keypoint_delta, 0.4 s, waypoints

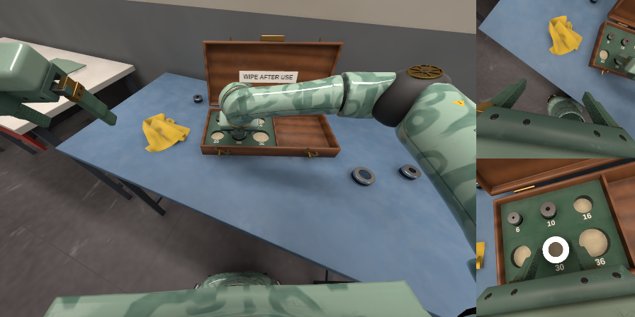R 5 384 415, 2 85 53, 100 0 -3, 61. L -291 182 228, -1 94 34, 100 0 4, 110. Base. Camera 444, 0 80 60, 100 0 0

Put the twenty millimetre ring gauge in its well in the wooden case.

R562463488495506489504506489 L500500500 B500500500
